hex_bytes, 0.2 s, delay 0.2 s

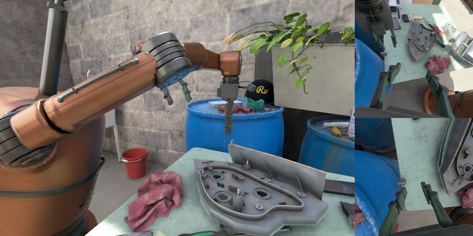R 207 230 717, -1 100 0, -38 -1 -92, 48. L 3 102 739, 31 83 -45, -82 0 -57, 82. Camera 381, -1 24 97, 100 5 0

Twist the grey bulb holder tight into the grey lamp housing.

7FF79B86B806801814A6A7FF8007FF80080080067F
